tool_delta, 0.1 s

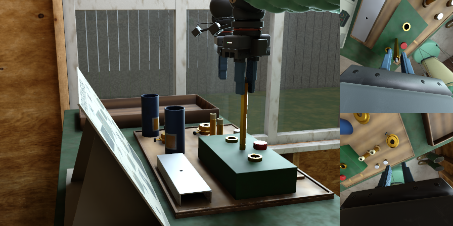R 164 187 1232, 0 100 0, 2 0 100, 29. L 173 168 895, 0 100 0, 78 0 62, 24. Camera 388, 0 24 97, 100 1 0

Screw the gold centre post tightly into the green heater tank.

R500500500 L500500500500500498500
